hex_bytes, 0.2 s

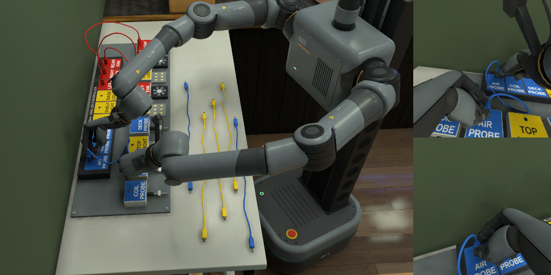R -342 972 824, -27 80 -53, -85 5 52, 0, tips 17 37 124, 24 59 126, 6 42 119, -14 43 56. L -219 970 789, -20 79 58, 89 -10 45, 0, tips 17 -38 123, 25 -60 126, 6 -43 120, -14 -43 56. Base. Camera 1040, 0 74 67, 100 0 0

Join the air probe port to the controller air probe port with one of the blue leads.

800800800800800800FFF80582B7D17FA7E17E68007F67F28008008007FC7FA804800800800FFF81978F79D8008497C880083F7D4800800800800800800
